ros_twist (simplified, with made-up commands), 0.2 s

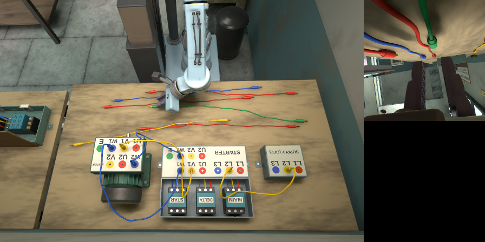R -97 -338 41, -74 -1 -67, 1 -100 0, 19. Base. Camera 13 -753 779, -3 40 -92, 100 -1 -4

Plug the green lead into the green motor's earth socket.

twist: {linear: {x: -0.057, y: -0.022, z: -0.071}, angular: {x: 0.00, y: 0.00, z: -0.13}}
gripper: {position: 0.019}
cmd_vel: {linear: {x: 0.000, y: 0.000}, angular: {z: 0.00}}
